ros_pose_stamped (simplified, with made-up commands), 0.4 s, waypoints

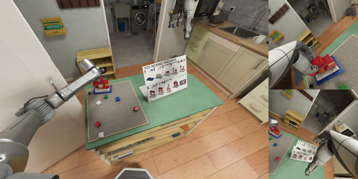R 585 -144 590, 0 0 -100, 99 16 0, 104, tips 9 -10 133, 25 112 135, 6 113 135, -11 113 131. L 778 322 143, 0 0 -100, -98 -18 0, 25, tips 15 -30 134, 25 -71 135, 7 -71 135, -11 -47 60. Base. Camera 136 4 737, 67 3 -74, 4 -100 0
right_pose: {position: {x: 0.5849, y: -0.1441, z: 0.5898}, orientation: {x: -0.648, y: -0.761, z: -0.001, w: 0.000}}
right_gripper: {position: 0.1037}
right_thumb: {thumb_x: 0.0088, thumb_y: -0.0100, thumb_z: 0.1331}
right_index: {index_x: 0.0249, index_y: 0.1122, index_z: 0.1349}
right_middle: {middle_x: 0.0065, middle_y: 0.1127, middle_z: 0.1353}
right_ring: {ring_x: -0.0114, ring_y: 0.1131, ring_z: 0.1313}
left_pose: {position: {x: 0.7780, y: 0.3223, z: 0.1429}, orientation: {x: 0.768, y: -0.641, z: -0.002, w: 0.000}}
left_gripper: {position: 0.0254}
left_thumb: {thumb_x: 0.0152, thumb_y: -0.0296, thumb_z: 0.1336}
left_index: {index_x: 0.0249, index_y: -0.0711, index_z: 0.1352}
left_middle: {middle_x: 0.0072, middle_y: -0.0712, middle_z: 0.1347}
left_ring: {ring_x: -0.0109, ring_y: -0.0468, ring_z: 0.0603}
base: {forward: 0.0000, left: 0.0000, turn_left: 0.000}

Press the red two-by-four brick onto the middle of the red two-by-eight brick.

right_pose: {position: {x: 0.5850, y: -0.1439, z: 0.5898}, orientation: {x: -0.648, y: -0.761, z: -0.001, w: 0.000}}
right_middle: {middle_x: 0.0065, middle_y: 0.1127, middle_z: 0.1354}
left_pose: {position: {x: 0.7775, y: 0.3208, z: 0.1418}, orientation: {x: 0.768, y: -0.641, z: 0.001, w: 0.001}}
left_gripper: {position: 0.0105}
left_thumb: {thumb_x: 0.0172, thumb_y: -0.0646, thumb_z: 0.1196}
left_index: {index_x: 0.0228, index_y: -0.0531, index_z: 0.1293}
left_middle: {middle_x: 0.0056, middle_y: -0.0541, middle_z: 0.1276}
